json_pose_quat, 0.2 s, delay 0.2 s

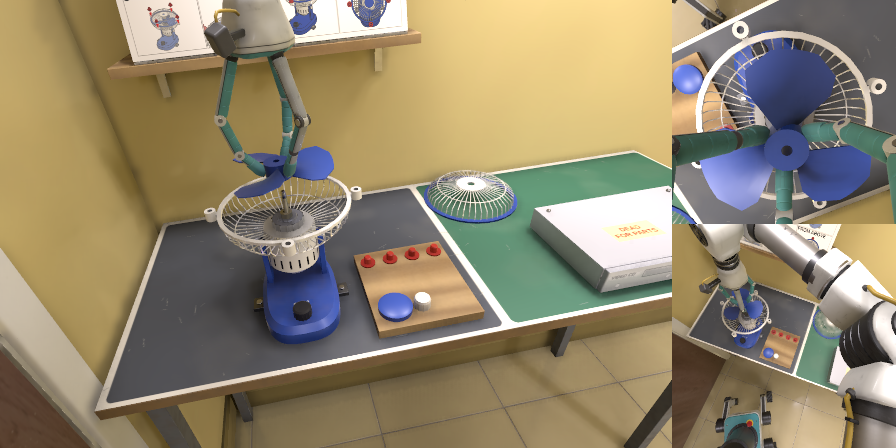R 620 -141 230, 0 1 -100, 99 16 0, 29, tips 0 -20 198, 19 11 199, -17 10 199. Base. Camera 182 62 454, 69 -45 -57, -59 -80 -8
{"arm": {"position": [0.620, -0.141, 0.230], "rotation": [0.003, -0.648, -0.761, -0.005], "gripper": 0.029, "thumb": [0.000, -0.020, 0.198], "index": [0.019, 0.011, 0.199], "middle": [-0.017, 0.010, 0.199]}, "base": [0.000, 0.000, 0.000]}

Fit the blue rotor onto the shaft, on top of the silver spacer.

{"arm": {"position": [0.619, -0.143, 0.212], "rotation": [-0.008, -0.645, -0.764, -0.010], "gripper": 0.014, "thumb": [0.000, -0.011, 0.196], "index": [0.006, 0.004, 0.194], "middle": [-0.003, 0.002, 0.194]}}
